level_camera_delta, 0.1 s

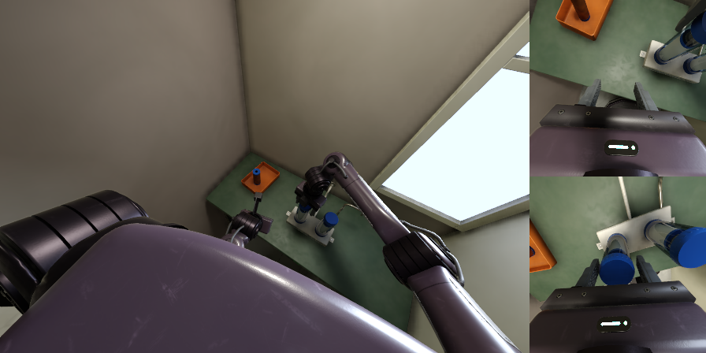R 171 687 319, 0 100 -1, 67 0 -74, 67. L -14 675 264, 19 87 46, 93 -1 -37, 61. Base. Camera 849, 0 82 57, 100 0 0

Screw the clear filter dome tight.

R500500500500489500500 L500500500 B500500500
